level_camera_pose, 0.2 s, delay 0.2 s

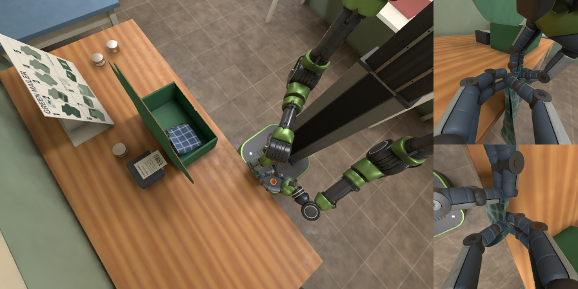R 277 882 197, -34 93 -16, -84 -38 -39, 0, tips 0 -5 147, 12 6 148, -12 6 148. L 309 871 150, -93 17 32, 33 0 94, 0, tips 0 5 143, 12 -6 145, -12 -6 145. Base. Camera 934, 11 94 32, 99 -12 0
R569721299466593484416462461000t500500500i500500500m500500500 L577718287407517532533500594000t500500500i500500500m500500500 B500500500

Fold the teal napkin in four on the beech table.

R565721296466593484416462461000t500512494i500489495m500490496 L572718283407517532533500595000t500497499i500504499m500502499
